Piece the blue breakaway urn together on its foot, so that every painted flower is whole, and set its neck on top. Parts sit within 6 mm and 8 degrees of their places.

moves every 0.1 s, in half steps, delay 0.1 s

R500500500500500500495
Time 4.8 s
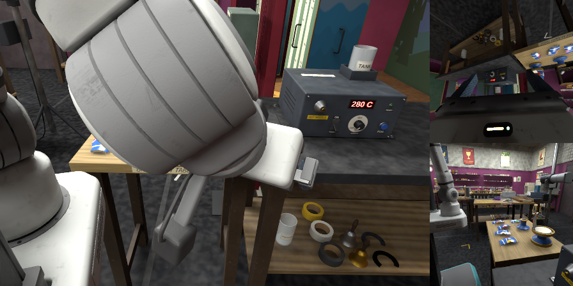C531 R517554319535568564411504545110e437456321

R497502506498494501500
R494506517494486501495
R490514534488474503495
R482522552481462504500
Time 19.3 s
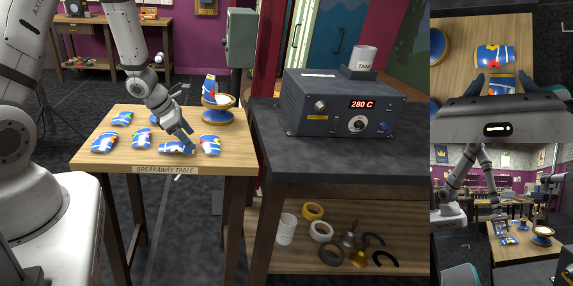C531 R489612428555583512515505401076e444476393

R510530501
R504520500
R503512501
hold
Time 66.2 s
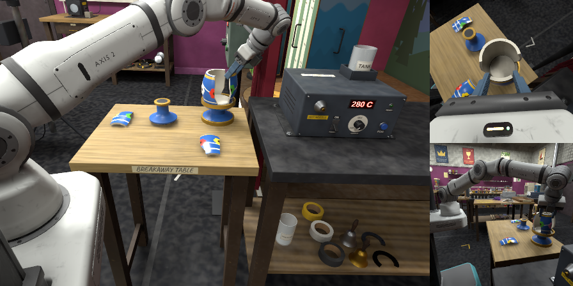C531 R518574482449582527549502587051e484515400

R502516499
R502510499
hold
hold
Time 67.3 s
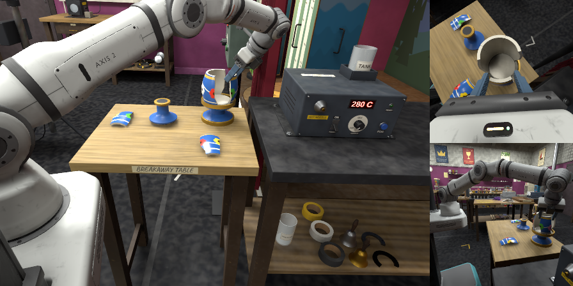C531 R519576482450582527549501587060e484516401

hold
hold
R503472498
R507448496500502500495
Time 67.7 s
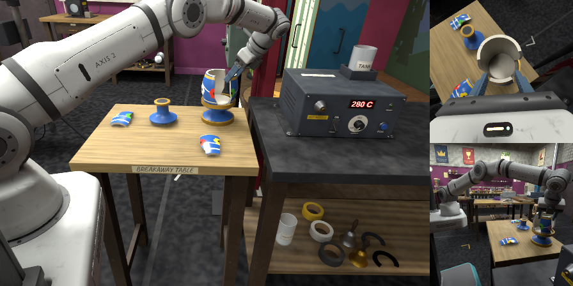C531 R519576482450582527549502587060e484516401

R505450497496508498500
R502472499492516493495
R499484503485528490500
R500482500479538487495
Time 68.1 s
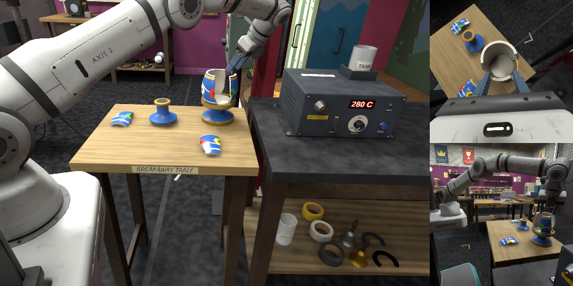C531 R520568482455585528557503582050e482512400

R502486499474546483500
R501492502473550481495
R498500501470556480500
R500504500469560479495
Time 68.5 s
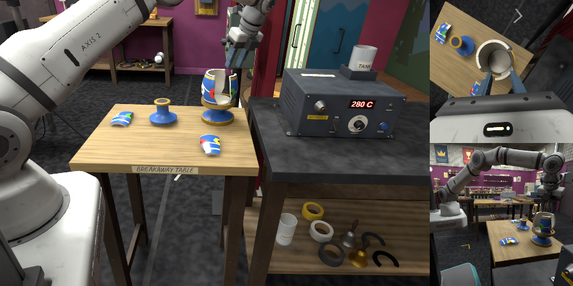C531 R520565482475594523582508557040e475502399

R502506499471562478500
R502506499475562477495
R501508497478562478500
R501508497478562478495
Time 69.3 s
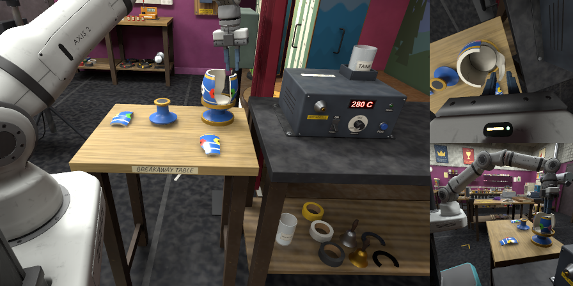C531 R520569481516598493593482469022e463500407

R499504498491538484500
R500502500494528490500
R502500499497516495500
hold
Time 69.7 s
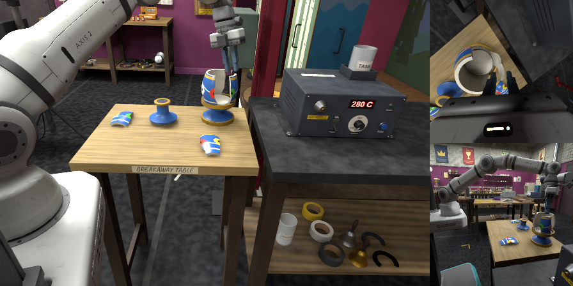C531 R520569481522596485583473452022e461503410

hold
R499500498
hold
hold
hold
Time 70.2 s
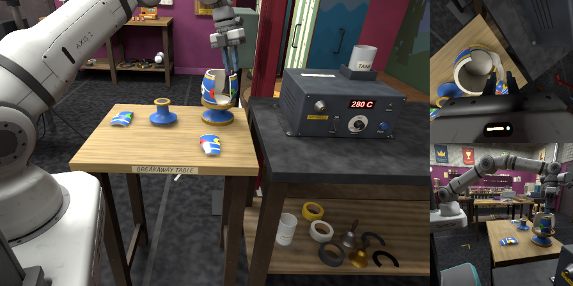C531 R520569481522596485583473451022e461503410

R503508498
R507518496
R510526497
R510528497498498501500
R507524496
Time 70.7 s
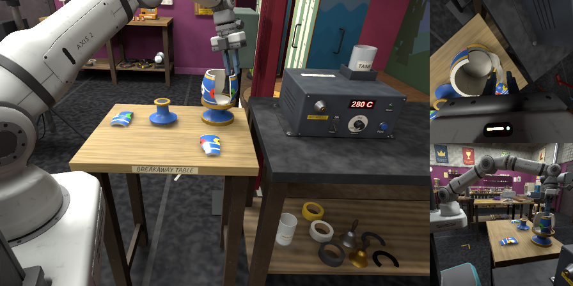C531 R521573480522596485583473451022e462504410

R505518497500500500500
hold
hold
hold
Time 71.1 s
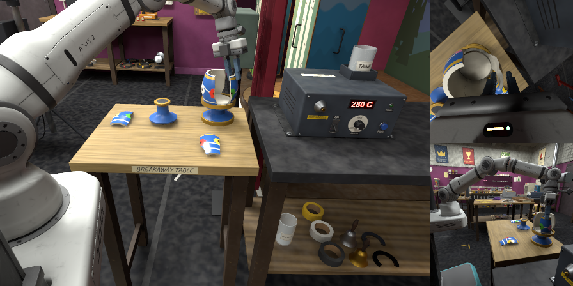C531 R522577480522596484583473452022e463506410

R499500498500500500495
hold
R500500500500500500495
R500498500500500500495
R500500500500500500495
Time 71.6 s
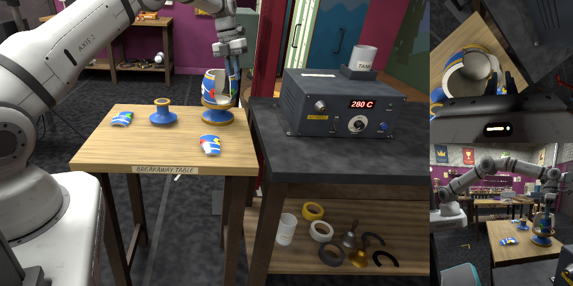C531 R522577480522596484583473452017e463505410

hold
R500500500500500500496
hold
R500498500500500500497
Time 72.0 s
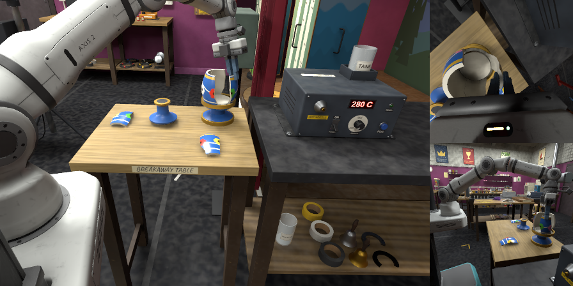C531 R522577480522596484583473452008e463506410

hold
hold
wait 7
R497496499500500496500
R494494501499496491500
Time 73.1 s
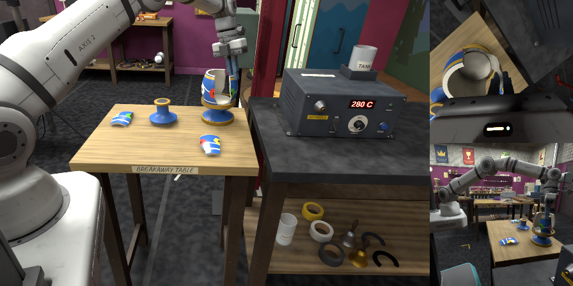C531 R522577480522596484583473452007e463506410

R493494508498486489500
R496494514498472489500
R500498521499458491500
R504496523500446496500
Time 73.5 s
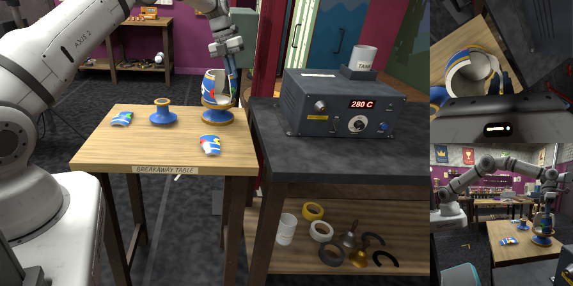C531 R521576482531594487587466464007e460503410

R505496525500442500500
R504500527500440500500
R500500528500440500500
R496498528500442500500
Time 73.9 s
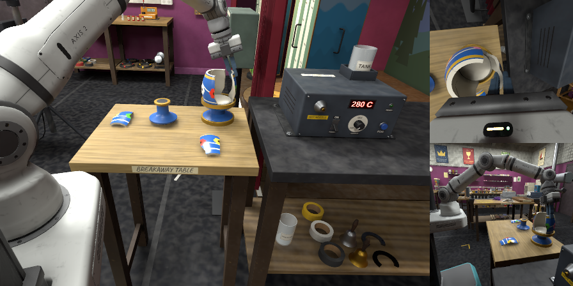C531 R522576487535594501594465504007e459499408

R494498525500442500500
R493498523500444500500
R494498517501456502500
R494498513501472502500
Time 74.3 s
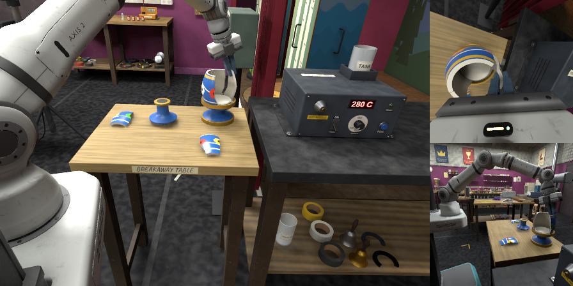C531 R521575493532594514584465541007e459496406

R496500505500486500500
hold
hold
R500498500
hold
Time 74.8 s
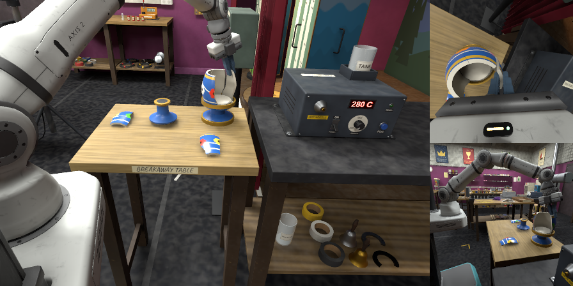C531 R520575494530594517580465548007e459496406

hold
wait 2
R498502501500494500500
R498504504499490498500
R496504505499488498500
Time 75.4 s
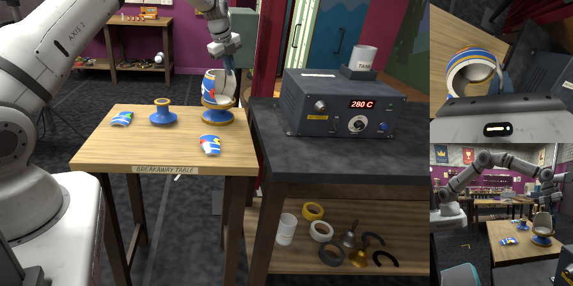C531 R520576494530594517580465549007e459496406

R496504505499486498500
R498502504500488500500
R498500501500492500500
R498500501
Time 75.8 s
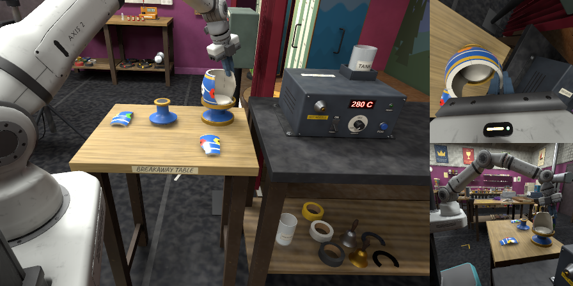C531 R519577495529594520575465557007e459496406

hold
hold
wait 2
R500500500500500500509
hold
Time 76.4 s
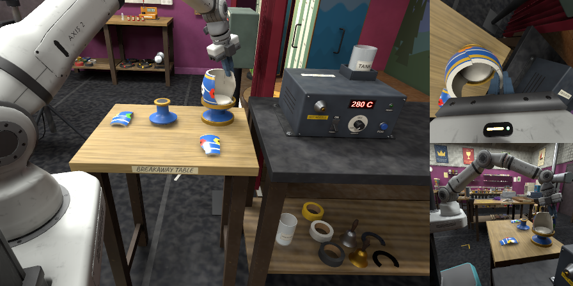C531 R519577495529594520574465558007e459496406

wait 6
R499500498
hold
hold
hold
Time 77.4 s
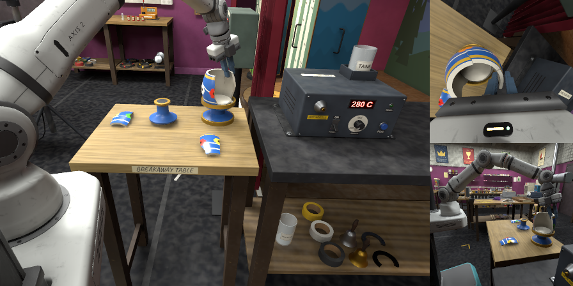C531 R519577495529594520574465558016e459496406

R493474495
R485452490500500500536
R476454491504502502500
R469474495506506506500
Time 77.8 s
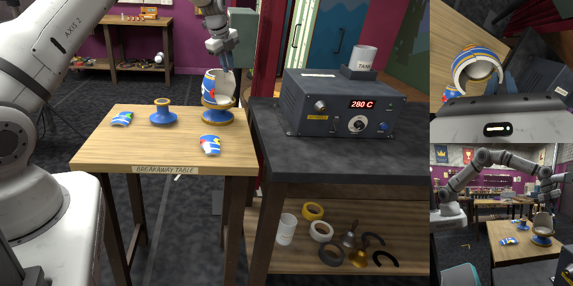C531 R517571494529594520574465558022e457493404

R451480499508510509500
R428478496509510511500
R405480493512512516500
R395490494512514521500
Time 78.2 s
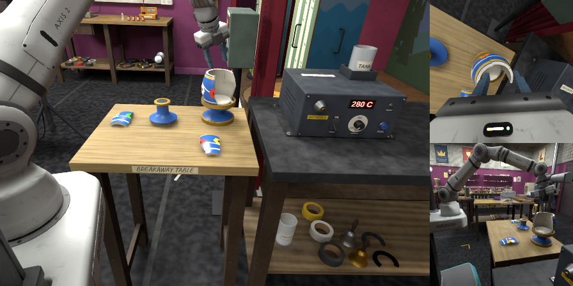C531 R505566493524594524580467550052e452486400

R389504495513516522500
R389516495513516522500
R392530493513516522500
R395542494513518522500
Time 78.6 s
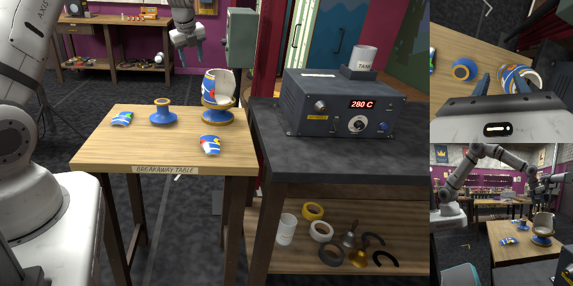C531 R482568492512594531589476538052e444477395

R398552495513518522500
R400556496513520522500
R404560494512520521500
R405562495513518518500
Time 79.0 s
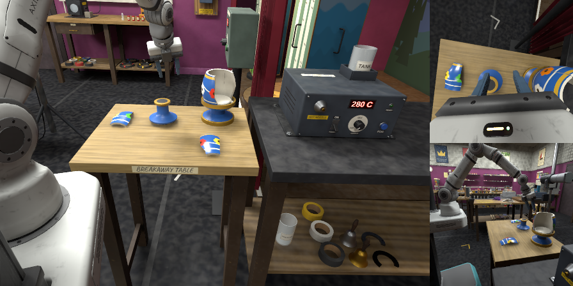C531 R458581490502592540597489521052e436474394

R405560495512518516500
R405558495510518513500
R407556496511518510500
R412556496511516507500
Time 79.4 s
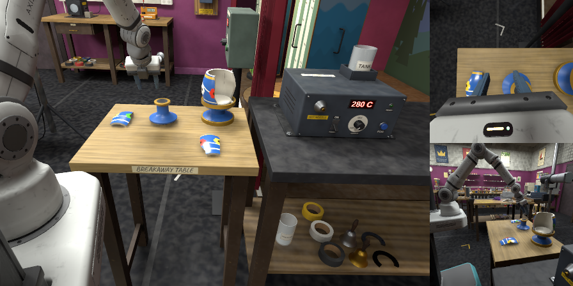C531 R441592489499588547600496509052e430475396

R423550494509516504500
R432542495508514502500
R445532497507512500500
R458522499507510500500
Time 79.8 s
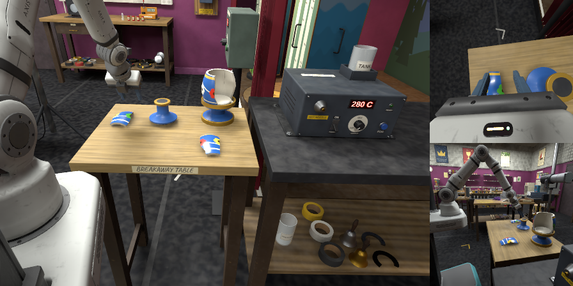C531 R425602488502585553600499497052e422478401

R472514500504508500500
R482508501503508498500
R491504501
hold
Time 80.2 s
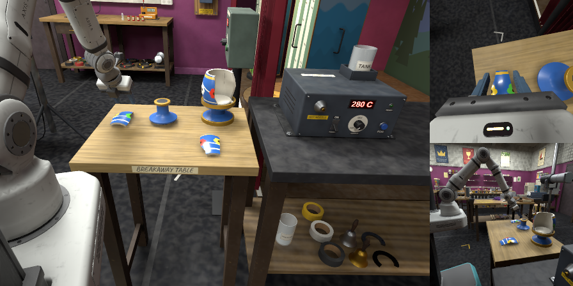C531 R420605488507583555600498491052e417480403

hold
hold
hold
R502508503
R502518508
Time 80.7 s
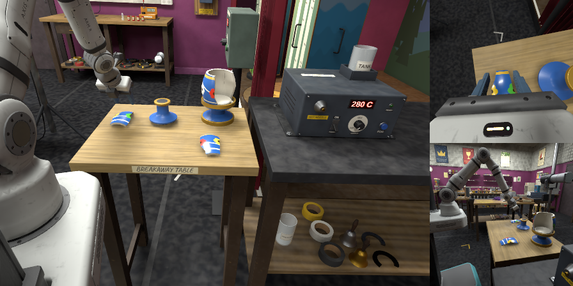C531 R420605488507583555600498491052e417480403

R503534512502498499500
R505542516
R504540514
R503532510
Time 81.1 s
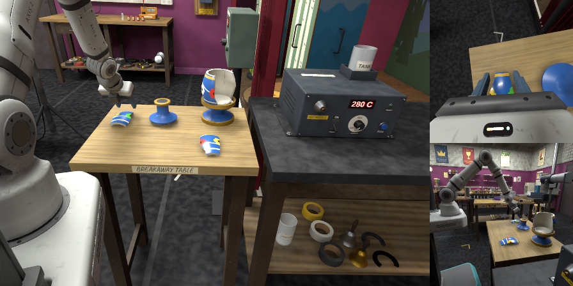C531 R420611490507583556600498492052e417485408

R502522503
R501512502
hold
hold
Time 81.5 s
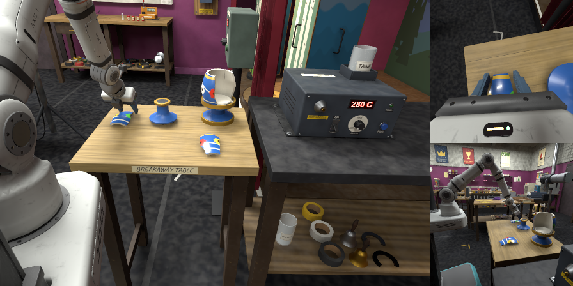C531 R421616492506583556600498492052e417489411

R500500500500500500497
R500500500500500500496
hold
R500498500500500500497
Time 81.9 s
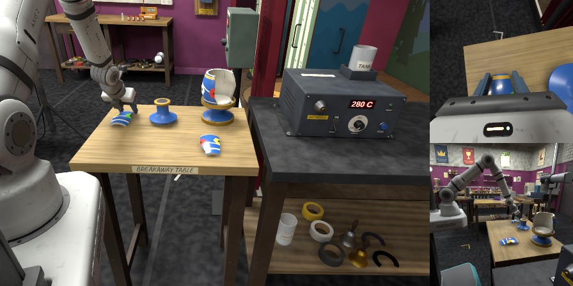C531 R421617492506583556600498492048e417489411

hold
R500500500500500500497
hold
R499500498500500500497
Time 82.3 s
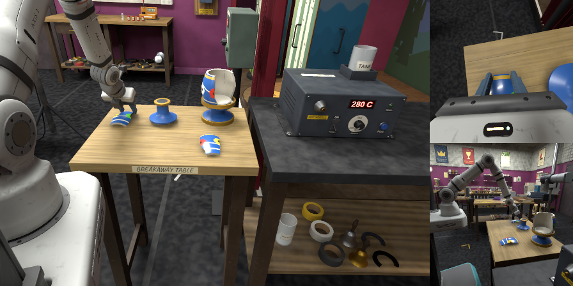C531 R421617492506583556600498492042e417489411

hold
hold
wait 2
R500488500498498504500
R502476499494496506500
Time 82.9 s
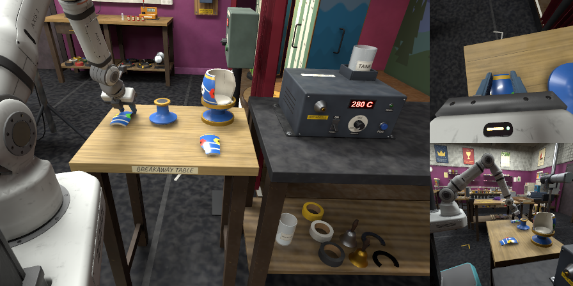C531 R420617492506583556600498492040e417489411

R503468498492496507500
R501466497489498509500
R496462498485498506500
R497460495482498506500
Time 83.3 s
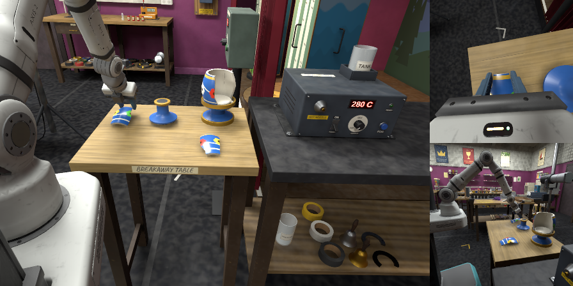C531 R421611492501586551600502494040e419485408

R500460493479502500500
R501462490480504498500
R501464490482504497500
R500468488482504497500
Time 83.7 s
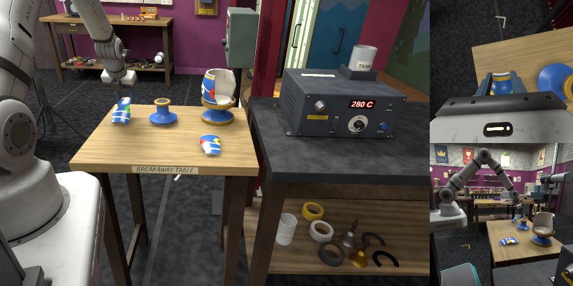C531 R420602490501593538600502492040e419481403

R500476488482502497500
R498480489485502497500
R497486490487502501500
R497488490489502502500
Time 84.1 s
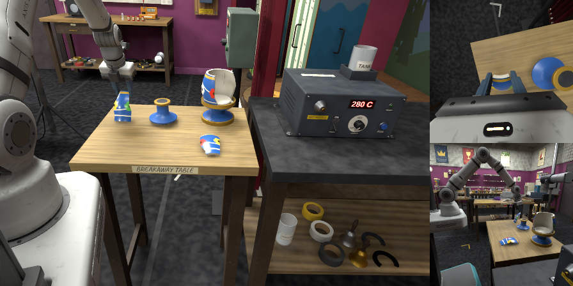C531 R421598488503596527600499490040e418480403

R499494494494500501500
hold
hold
R500500500500500500490
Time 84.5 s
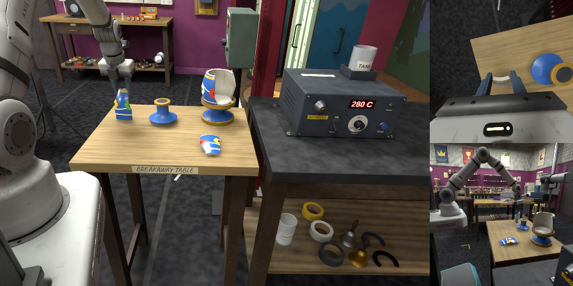C531 R420596487503597523599499490040e418480402

R500500500500500500490
R500500500500500500490
hold
hold
hold
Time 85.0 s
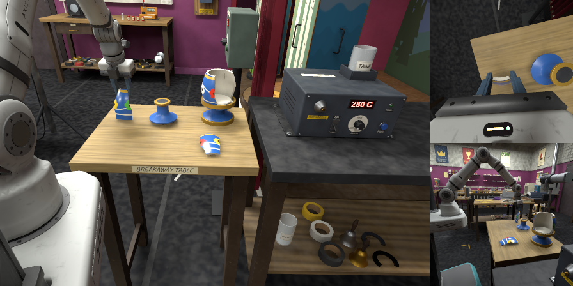C531 R420596487503597522599500490039e418480403

hold
R500492500
R501482497503500501500
R507468489503498501500
R518458476504496502500
R534454455504494502500
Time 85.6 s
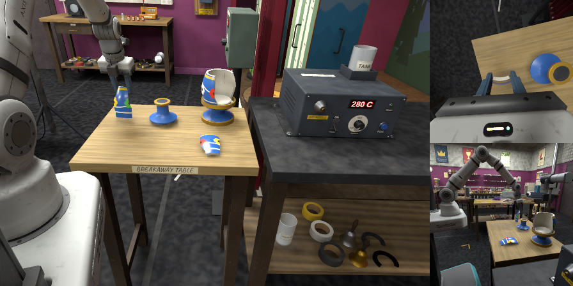C531 R421593486502597524600500490039e419478400

R550456431501494502500
R564460419500494500500
R575464415502494499500
R586466417503496498500
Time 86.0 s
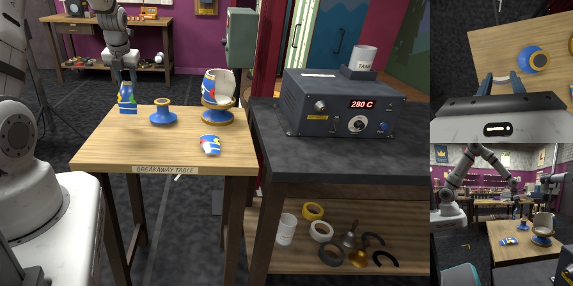C531 R430584473500597526600501495039e423468387

R593464425504498500500
R599464435504498500500
R604464444506498499500
R611468456508496498500
